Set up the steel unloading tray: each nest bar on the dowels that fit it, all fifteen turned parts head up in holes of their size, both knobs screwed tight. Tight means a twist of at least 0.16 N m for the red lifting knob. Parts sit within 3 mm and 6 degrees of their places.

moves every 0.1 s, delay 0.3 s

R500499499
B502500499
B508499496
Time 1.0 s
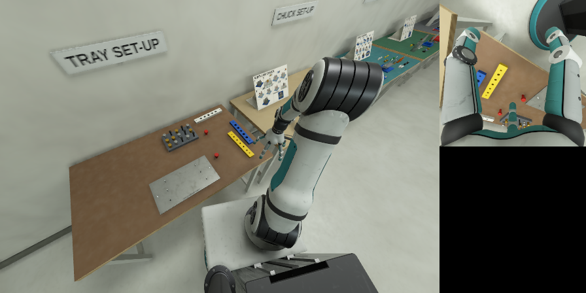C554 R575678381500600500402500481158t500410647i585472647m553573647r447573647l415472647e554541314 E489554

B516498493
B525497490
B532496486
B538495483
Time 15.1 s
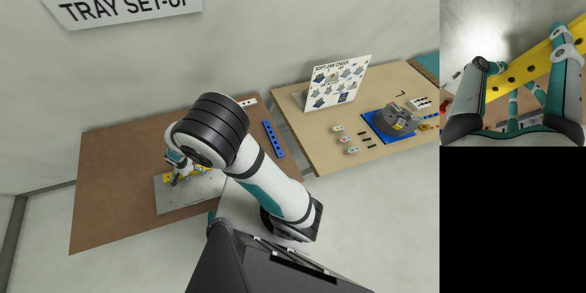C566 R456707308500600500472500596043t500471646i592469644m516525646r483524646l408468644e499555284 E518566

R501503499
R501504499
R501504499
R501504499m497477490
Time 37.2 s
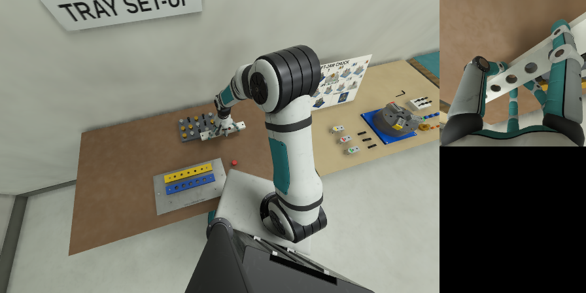C566 R505695366500600500470500595042t500471646i594469643m516525646r484525646l409469644e530552308 E518566

R478498450m494478490r505477490
R479498450
R479498450499500500500
R478498450
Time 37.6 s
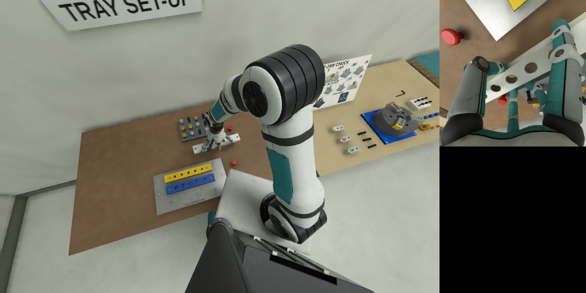C566 R494695342500600500471500596042t500471646i594468643m516525646r484525646l409469644e524545296 E518566

R478498451m495478491r504477490
R479499450
R479499450
R478499451
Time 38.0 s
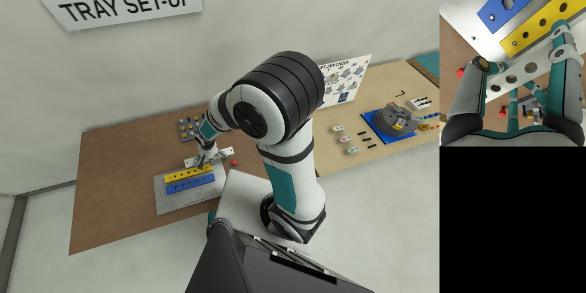C566 R486695323500600500471500596042t500471646i594468643m516525646r484525646l409469644e520543288 E518566

R478501451500501500500i498502501m496478490
R479503451
R479508452
R480514455499500501500i497502501m497478490r503477490
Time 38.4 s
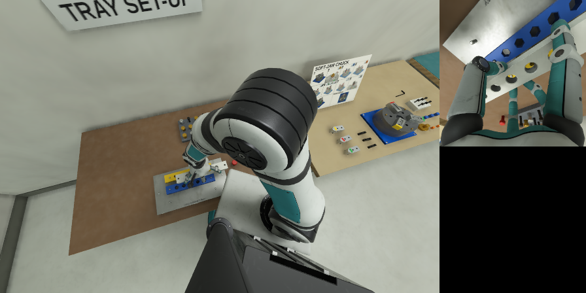C566 R475695299500600501471500596042t500471646i594468643m516525646r484525646l409469644e513541275 E518566

R486520467
R492522482i496502502
R497514493
R500504498
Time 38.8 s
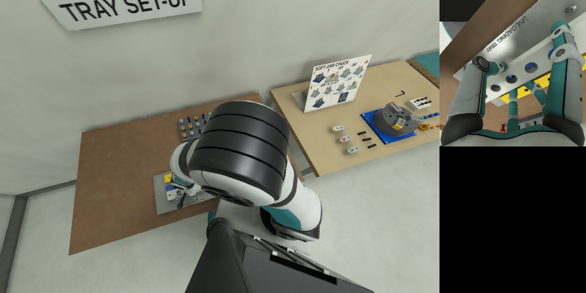C566 R466701280501600501472499596043t500471646i592469643m516524646r484524646l409469644e504545267 E518566

hold
Rm498478490r502477490
hold
hold
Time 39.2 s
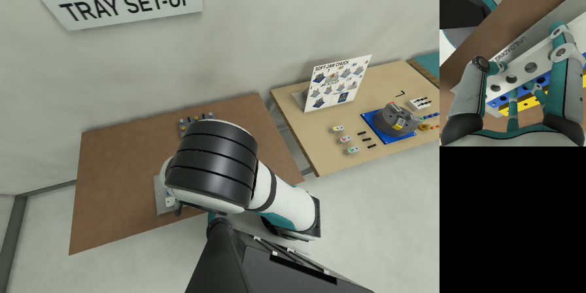C566 R465706276500600500472500596043t500471646i591468644m516524646r484524646l409468644e500548267 E518566

R501499501
R501499502
hold
Rt500525486m499478491r501477491
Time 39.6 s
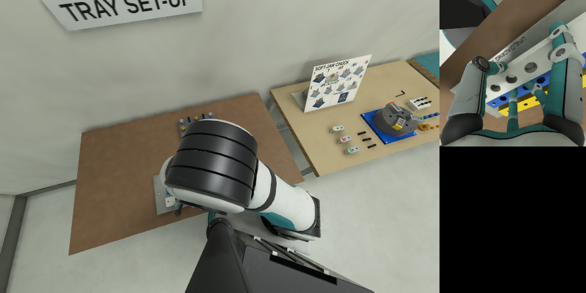C566 R465706276500600500472500596043t500471646i591468644m516524646r484524646l409468644e500548267 E518566

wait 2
R501499500
R501501501500501500500
R500503501
R500504501
R501504500m500478491r500477491
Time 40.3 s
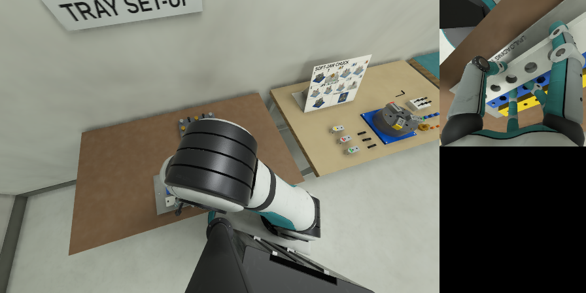C566 R465706277500600500472500596043t500471646i591468644m516524646r483524646l409468644e500548267 E518566

R502503500
R501503500
R501504500
R501505500
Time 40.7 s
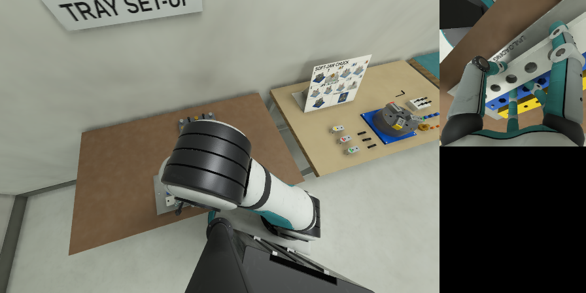C566 R464708277500600500473500596043t500471646i591468644m517524646r483524646l409468644e498550268 E518566

R501505500
R500504500m501478491r499477490
R501503500
R501503500
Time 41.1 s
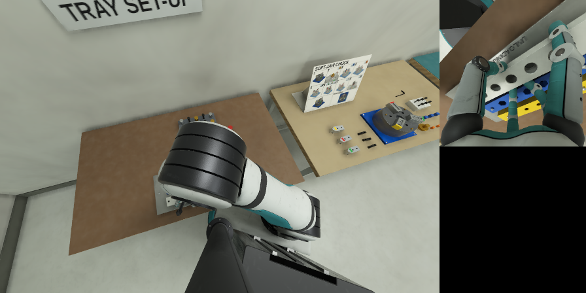C566 R465710277500600500473500596043t500471646i590468644m517524646r483524646l410469644e497551268 E518566

R501504500
R501504500t500513494i499502501m498490496r502489496l501501500
R501502500t500501500i500499500m500499500r500500501l500501500
Rt500499500i501500500m501500500r499500500l500501500
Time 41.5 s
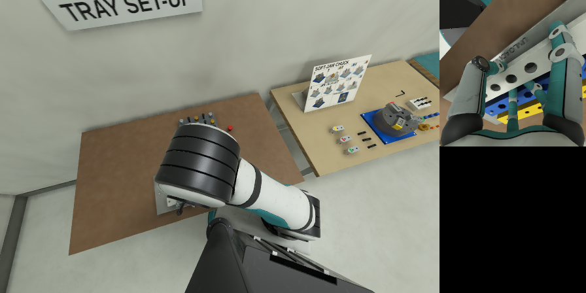C566 R465713277500600500473500596043t500470646i590468644m517524646r483524646l410468644e495553269 E518566

Ri500501500m501500500r499500500
Rt500500499i500501500m501500499r498500499
Rt500500499m501501500r498501500
Rt500497500m503503500r496503500
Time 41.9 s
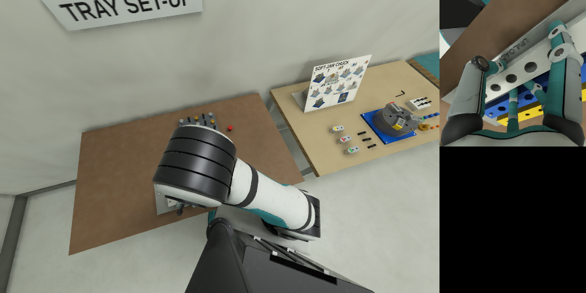C566 R465714277500600500473500596046t500468647i591467644m517525646r483526647l410468644e494554269 E518566

Rt500497500m504503500r496503500
R501500501t500498500i500501500m504503500r496503500
Rm504503500
Rt500501500
Rm503504501r497503501
R500501501i500501500l500501501
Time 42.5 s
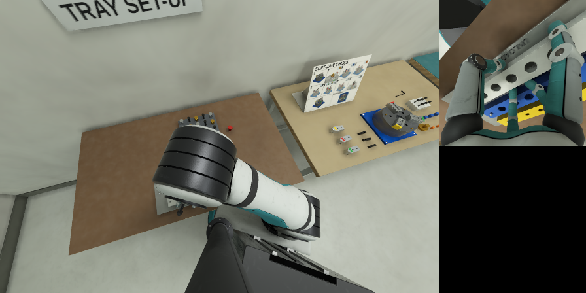C566 R465714277500600501473500596051t500465646i590467644m519527645r481527646l410468644e494554269 E518566

R500502501r497504501
Ri500502500m502504502
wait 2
R501487502t500502500i523496485m502503501r501500501l478495485
R500473505t500504500m502502501r503497501
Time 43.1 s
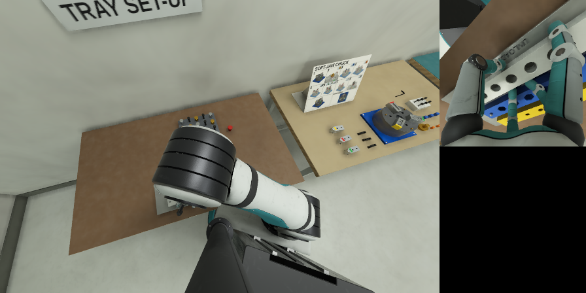C566 R464714277500600501473499596051t500466646i590468644m519527645r480527646l409468644e494554269 E518566

R499466517499500500500r506492500
R496467529499499500500t500504500i506498495r503496500
R492474540t500504500i502499498r503496500
R491483546t500504500
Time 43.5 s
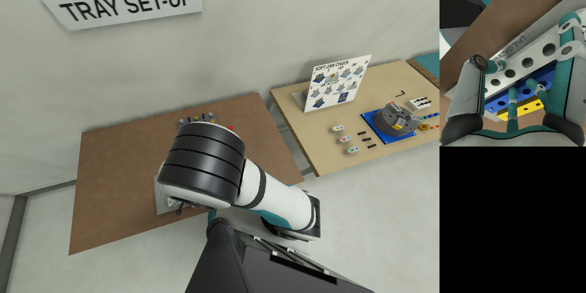C566 R464707278500600500473500596050t500469646i609465632m521529646r481526647l391464632e501548269 E518566

R490490549t500504498i499500501m496495499r504495498
R490494550t500500501i501500500m499499500r501499500
R491497550501499500500t500500501m498497500
R491499550m498497501
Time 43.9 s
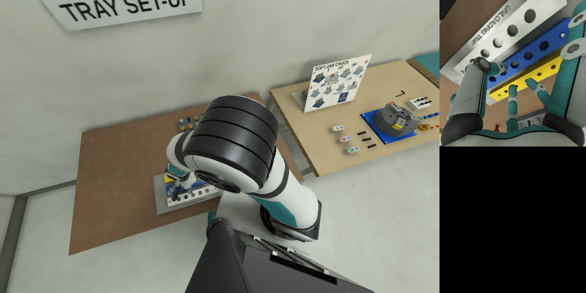C566 R460697296500600499472501596043t500474646i613463629m521529646r485521647l388463630e506546277 E518566

R491500549501499500500
R490500549m497496500
R490499549500499500500t500504499m498497499r501498499
R490499549t500501500m498497500r499500500
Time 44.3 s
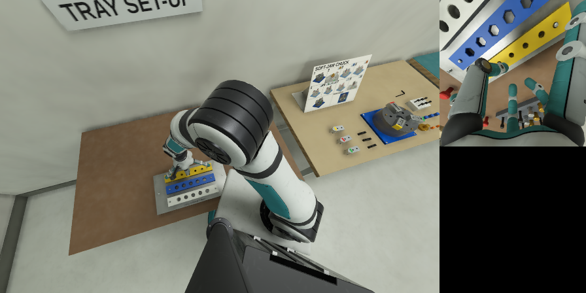C566 R456696315500600499471501596039t500474647i612464630m519526647r485520647l388463630e506549284 E518566

R490500549t500499500
R491500549501499500500r499501500
R491500549
R490502547
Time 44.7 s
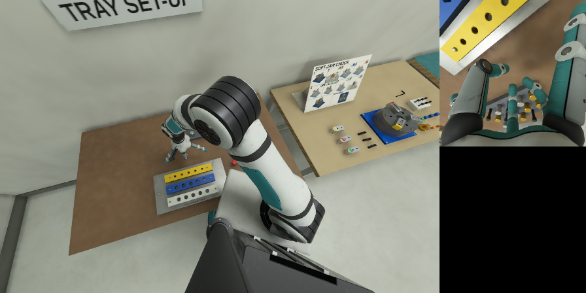C566 R452696337500600499470501595034t500476646i612464630m516522646r486520646l388463630e504557295 E518566

R492505539
R495508529
R497505515
hold
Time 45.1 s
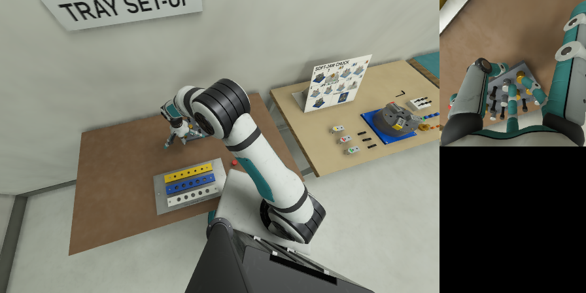C566 R447697358500600499469501595036t500474646i612464630m515521647r485520646l388463630e502567305 E518566

hold
hold
hold
hold
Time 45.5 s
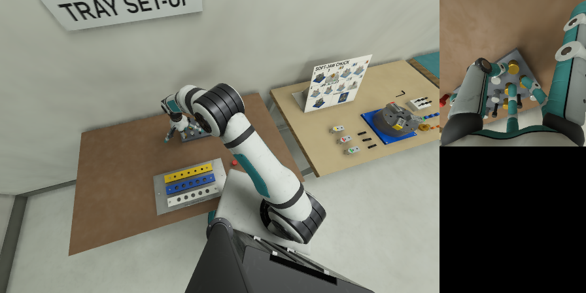C566 R446699367500600499469501595036t500474646i612464630m515521647r485520646l388463630e502573309 E518566

R501499498
hold
R501498498
hold
hold
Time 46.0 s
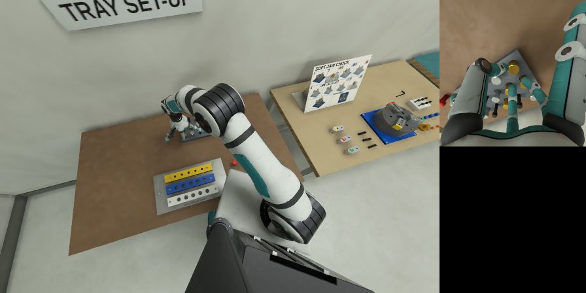C566 R446699366500600500469500595036t500474646i612464630m515521647r485520646l388463630e502573309 E518566

hold
R500510499
R500520500
R500523500
R501518500t500502500m498498500r501499500
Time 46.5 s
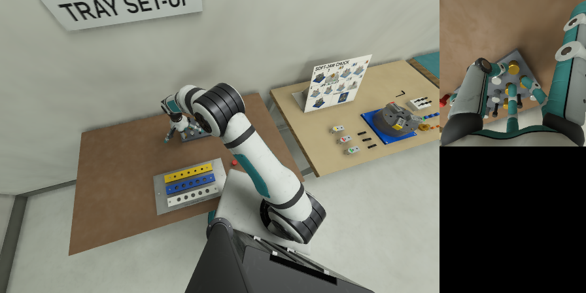C566 R446700366500600500469500595036t500474646i612464630m515521647r485520646l388463630e501574309 E518566

R501510499t500505500m497495500r503497500
R501503499m496495499
Rt500505500m497495499r503497500
R501500499t500504500m498497500r503496500
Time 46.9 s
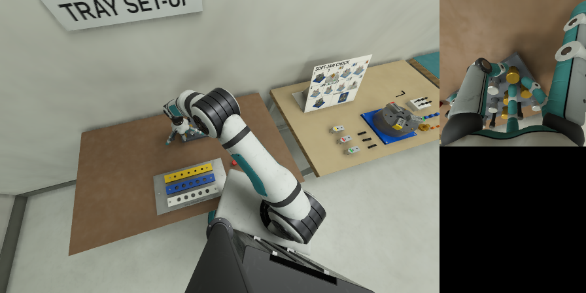C566 R446709366500600499469501595034t500475646i612464630m515520647r485520646l388463630e499580311 E518566

Rt500503499i501499499m498498499r501498499
R501500499t500508495i498500501m494493495r504494496l502501502
Rt500512493i495501504m492490493r506491494l506502505
R500497498t500510494i494502505m494491494r506493495l507502506
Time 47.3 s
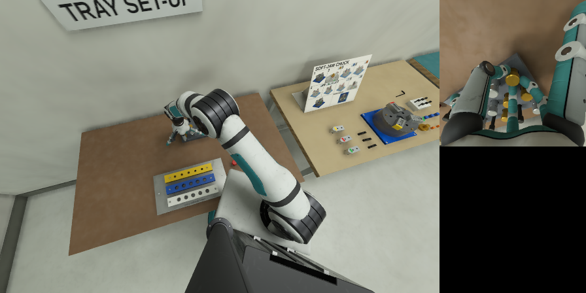C566 R446710367500600500469500595025t500480647i612464630m512516647r488517647l388463630e499580311 E518566

R501486498t500511494i494502505m493491494r506492495l506502505
R503475495500499500500t500512493i494502505m493490494r507491495l506502505
R511475479500498500500t500515491i494502504m491488492r508489493l506502505
R519481461500497500500t500514491i494502504m492489492r508490493l506502504
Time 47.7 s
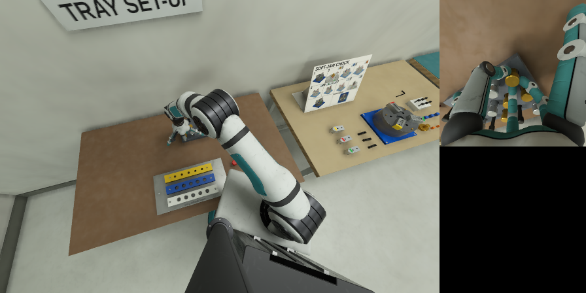C566 R446710366500600499469501595022t500481646i608465634m511515646r488516646l393465634e499580311 E518566

R523488452500496500500t500516491i494502504m491487491r509488492l503501502
R525493450500496500500t500518489i493502504m489485489r510486490
R525496449500496500500t500520487m488483488r511485489l503501502
R525497450500496500500i496502502r512485489
